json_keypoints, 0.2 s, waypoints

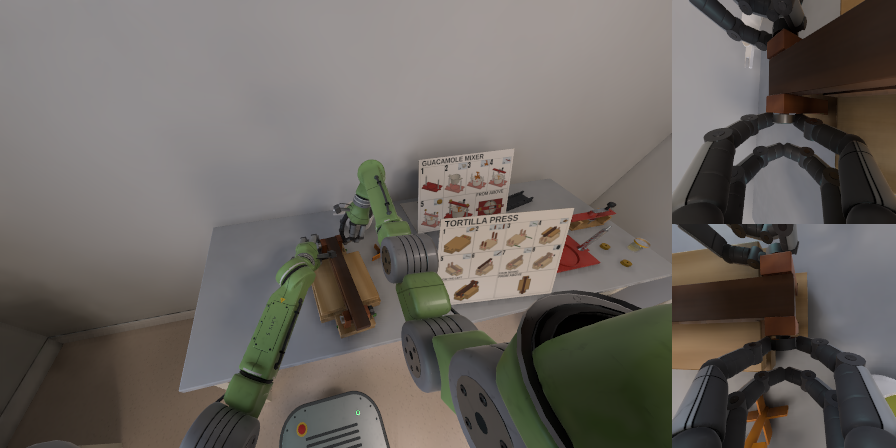R 604 -174 92, -16 29 -94, 99 9 -14, 20, tips 18 -18 146, 18 18 146, -18 6 142, -18 -5 142. L 593 -43 94, 77 -24 -59, -61 -5 -79, 17, tips 18 16 146, 18 -17 146, -18 -5 142, -18 5 142. Base. Camera 113 -18 730, 66 -15 -74, -22 -98 0
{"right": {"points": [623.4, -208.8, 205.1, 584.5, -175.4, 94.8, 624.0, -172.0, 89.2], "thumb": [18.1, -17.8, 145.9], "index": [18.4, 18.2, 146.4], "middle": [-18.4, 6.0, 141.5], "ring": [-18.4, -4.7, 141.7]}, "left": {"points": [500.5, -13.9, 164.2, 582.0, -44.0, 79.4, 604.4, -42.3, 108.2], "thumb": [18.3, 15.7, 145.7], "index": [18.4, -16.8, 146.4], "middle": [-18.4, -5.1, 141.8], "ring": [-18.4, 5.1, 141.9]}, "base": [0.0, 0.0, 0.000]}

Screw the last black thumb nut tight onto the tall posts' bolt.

{"right": {"points": [623.0, -209.0, 206.9, 592.9, -174.9, 95.2, 617.0, -172.9, 91.9], "thumb": [18.1, -1.3, 140.0], "index": [18.4, -7.3, 135.9], "middle": [-18.4, -4.0, 137.6], "ring": [-18.4, 4.8, 137.3]}, "left": {"points": [499.7, -13.2, 163.5, 585.7, -43.2, 84.6, 599.0, -42.1, 101.7], "thumb": [18.3, -0.8, 138.6], "index": [18.4, 9.7, 133.8], "middle": [-18.4, 7.4, 135.8], "ring": [-18.4, -7.4, 135.9]}, "base": [-0.1, 0.0, 0.000]}
